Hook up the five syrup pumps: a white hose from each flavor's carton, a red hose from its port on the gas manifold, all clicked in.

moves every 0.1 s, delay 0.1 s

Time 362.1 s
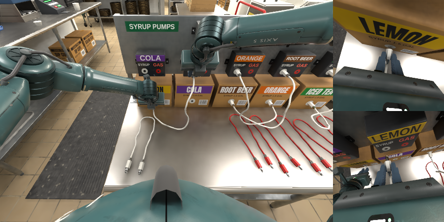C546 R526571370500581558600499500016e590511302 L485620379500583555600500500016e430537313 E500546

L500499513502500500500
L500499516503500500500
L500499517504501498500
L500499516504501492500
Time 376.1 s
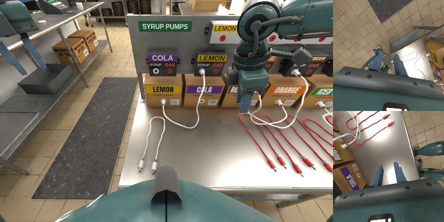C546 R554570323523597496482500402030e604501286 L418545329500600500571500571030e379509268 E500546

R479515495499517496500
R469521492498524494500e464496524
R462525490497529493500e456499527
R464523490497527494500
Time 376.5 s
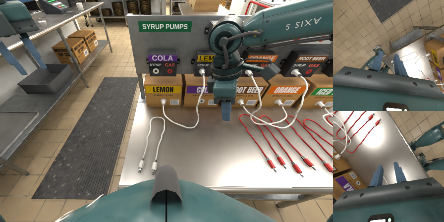C546 R541578320527595484450500414030e589501296 L418545329500600500571500571030e379509268 E500546

R470518492498523496500
R480512494498516498500
R487508496499510499500
R488508497499509499500
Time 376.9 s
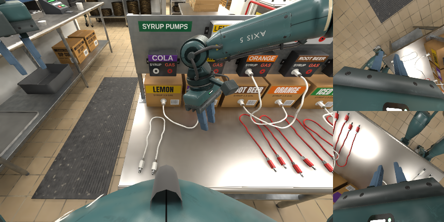C546 R532584317526593474429500429030e580503302 L418545329500600500571500571030e379509268 E500546

R483510495498511498500
R474515493496518497500
R464520490495524497500
R453526487494530497500
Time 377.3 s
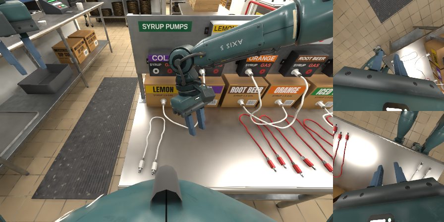C546 R523590314523591464416500446030e574506305 L418545329500600500571500571030e379509268 E500546

R447528485493534497500e467525513
R445528484492535498500e471525510
R448528485493533499500
R460529489494525500500
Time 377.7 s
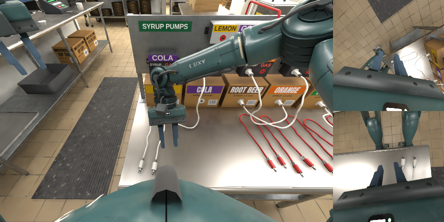C546 R497603307501584446400500498030e557520312 L418545329500600500571500571030e379509268 E500546

R472530492496518501500
R485524496499509501500
R495517499500503501500
R499509500
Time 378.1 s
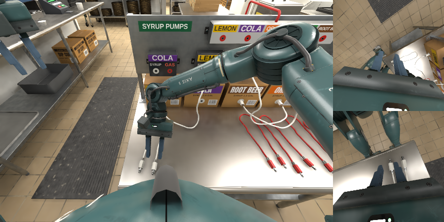C546 R489613305491582443401500515030e554529313 L418545329500600500571500571030e379509268 E500546

hold
R501500500500500500500
hold
hold
hold
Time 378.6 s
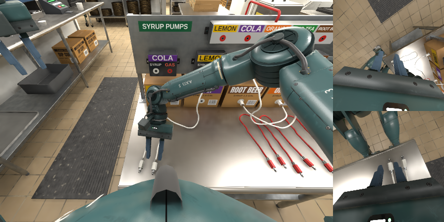C546 R490614305491582443401500516030e554529313 L418545329500600500571500571030e379509268 E500546

R500505500
R499510499
R499518499500499500500
R499524500501498500500
R499525499
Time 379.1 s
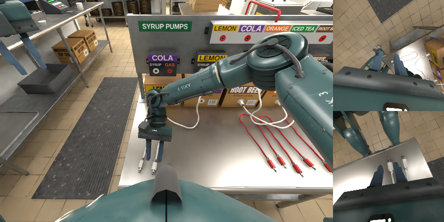C546 R489618305491582443401500515030e553532314 L418545329500600500571500571030e379509268 E500546

R499521499
R499516499
R500511499
R500505500
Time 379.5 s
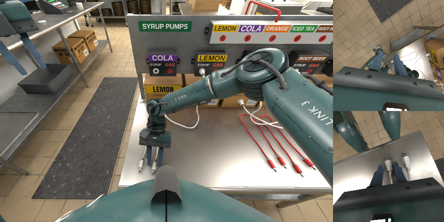C546 R489628304492582443401500514030e550539314 L418545329500600500571500571030e379509268 E500546

R500502500
hold
hold
R500501500500500499470 L503505500501497501500
L507510498502493502500
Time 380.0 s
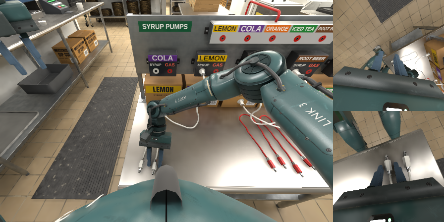C546 R489629304492582444401500514030e550539314 L418545330500600500570500571030e379509268 E500546

L514518496503486504500
L521526495504479505500
R501500499500500500500 L527534493504474507500
R501499499 L530538492504471509500e515490518
